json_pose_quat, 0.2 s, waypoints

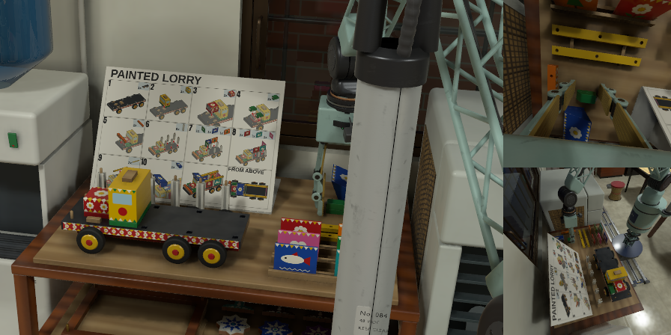R 870 240 43, 5 0 -100, 0 100 0, 62. Camera -606 243 756, 91 12 -40, 15 -99 4
{"arm": {"position": [0.870, 0.240, 0.043], "rotation": [0.026, 0.000, 1.000, -0.001], "gripper": 0.062}}

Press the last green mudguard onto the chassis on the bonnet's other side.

{"arm": {"position": [0.869, 0.239, 0.040], "rotation": [0.028, 0.000, 1.000, 0.000]}}
